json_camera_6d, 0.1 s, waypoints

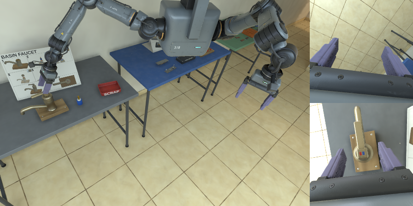R -651 -88 1103, -48 80 36, -63 -60 49, 70. L 391 -12 773, -19 70 69, -84 -48 25, 94. Base. Camera 993, 11 -69 -71
{"right": {"position": [-0.651, -0.088, 1.103], "rotation": [-0.611, -0.004, -0.791, -0.632, -0.600, 0.490], "gripper": 0.070}, "left": {"position": [0.391, -0.012, 0.773], "rotation": [-0.505, 0.531, -0.681, -0.842, -0.477, 0.253], "gripper": 0.094}, "base": [0.000, 0.000, 0.000]}

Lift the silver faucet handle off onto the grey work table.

{"right": {"position": [-0.655, -0.061, 1.130], "rotation": [-0.605, -0.002, -0.796, -0.636, -0.599, 0.485], "gripper": 0.056}, "left": {"position": [0.391, -0.012, 0.772], "rotation": [-0.505, 0.531, -0.681, -0.842, -0.477, 0.253], "gripper": 0.094}, "base": [0.000, 0.000, 0.000]}
